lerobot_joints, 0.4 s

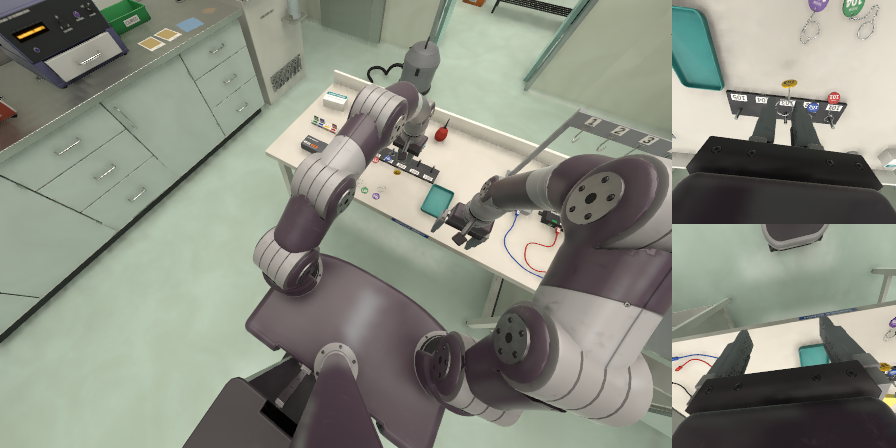R joints -11 15 26 107 0 32 11, 398 -122 148, 0 0 -100, 0 100 0, 94. L joints -7 50 12 63 0 45 2, 615 123 129, 17 -2 -99, 8 100 -1, 24. Torso joints 758. Camera -4 32 763, 37 23 -90, 53 -85 0
{"right_j1.pos": -11.2, "right_j2.pos": 14.7, "right_j3.pos": 26.0, "right_j4.pos": 107.3, "right_j5.pos": 0.3, "right_j6.pos": 32.0, "right_j7.pos": 10.9, "right_grip.pos": 100, "left_j1.pos": -6.8, "left_j2.pos": 50.0, "left_j3.pos": 11.9, "left_j4.pos": 63.2, "left_j5.pos": 0.0, "left_j6.pos": 45.1, "left_j7.pos": 2.5, "left_grip.pos": 25, "t1.pos": 758.4}

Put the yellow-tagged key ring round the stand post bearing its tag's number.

{"right_j1.pos": -11.1, "right_j2.pos": 14.7, "right_j3.pos": 26.0, "right_j4.pos": 107.3, "right_j5.pos": 0.2, "right_j6.pos": 31.9, "right_j7.pos": 10.9, "right_grip.pos": 100, "left_j1.pos": -3.6, "left_j2.pos": 50.6, "left_j3.pos": 16.7, "left_j4.pos": 64.8, "left_j5.pos": 0.1, "left_j6.pos": 24.7, "left_j7.pos": -0.9, "left_grip.pos": 22, "t1.pos": 758.4}
